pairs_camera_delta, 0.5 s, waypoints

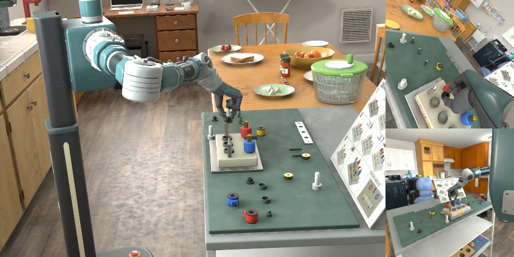R 119 -39 1773, 8 92 38, 88 -25 41, 2, tips 15 35 124, 16 60 125, 6 45 63, -10 43 56, -22 41 51. Base. Camera 1548, -5 -93 -36

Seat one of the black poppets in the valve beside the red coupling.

position x=-5 y=+39 z=+13 rotation rx=+0.0 ry=-1.2 rz=-0.3 grip=-2 thumb thumb_x=+1 thumb_y=+10 thumb_z=-3 index index_x=+1 index_y=-9 index_z=-3 middle middle_x=+0 middle_y=-1 middle_z=+1 ring ring_x=+0 ring_y=+0 ring_z=+0 little little_x=+0 little_y=+0 little_z=+0 | base forward=+0 left=+0 turn_left=+0.0
